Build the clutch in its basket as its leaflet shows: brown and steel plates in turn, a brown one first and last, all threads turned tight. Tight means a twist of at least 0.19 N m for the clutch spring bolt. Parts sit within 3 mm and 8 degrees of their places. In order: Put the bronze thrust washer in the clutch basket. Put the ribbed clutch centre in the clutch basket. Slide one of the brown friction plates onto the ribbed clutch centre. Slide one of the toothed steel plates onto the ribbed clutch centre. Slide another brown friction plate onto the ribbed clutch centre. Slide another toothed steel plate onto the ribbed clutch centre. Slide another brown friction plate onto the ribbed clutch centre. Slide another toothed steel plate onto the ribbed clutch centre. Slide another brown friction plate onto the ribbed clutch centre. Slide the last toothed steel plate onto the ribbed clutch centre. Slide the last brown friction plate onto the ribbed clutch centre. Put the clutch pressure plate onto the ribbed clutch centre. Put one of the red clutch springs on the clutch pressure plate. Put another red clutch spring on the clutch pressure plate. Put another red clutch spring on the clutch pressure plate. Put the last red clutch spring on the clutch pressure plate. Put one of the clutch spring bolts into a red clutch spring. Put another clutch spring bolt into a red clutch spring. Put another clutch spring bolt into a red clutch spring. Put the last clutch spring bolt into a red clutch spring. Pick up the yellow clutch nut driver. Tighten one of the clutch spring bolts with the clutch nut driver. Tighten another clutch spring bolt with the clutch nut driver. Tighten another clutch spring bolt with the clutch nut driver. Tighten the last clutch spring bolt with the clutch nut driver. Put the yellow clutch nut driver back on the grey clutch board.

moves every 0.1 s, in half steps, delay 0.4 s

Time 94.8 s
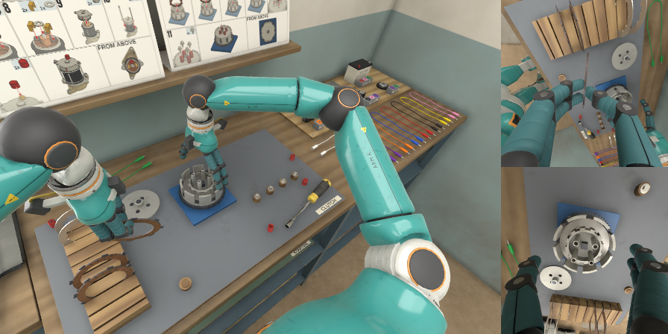C546 R476636377497600500579502438126t500425645i512574647m488574647e552578371 L450610319506598521473481594000t500508645i512493647m488492646e412573242

R481462478470512528500 L502506545526542496500
R479456473465514533500 L502508545526544496500
R476454471465514534500 L501506547526546496500
R476454471464514536500 L500506548528546497500
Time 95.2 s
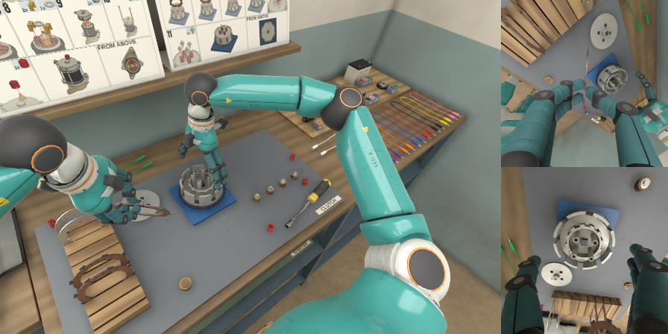C546 R475635376493600496577503437126t500425645i512574647m488574647e554578371 L451611329519592535504464593000t500508645i512493647m488492646e410579242

R478456470465514534500 L501506547528544497500
R477464472469514530500 L500508544526544496500
R475476473473510525500 L501506542524542496500
R474500475484506517500 L500506535519532498500
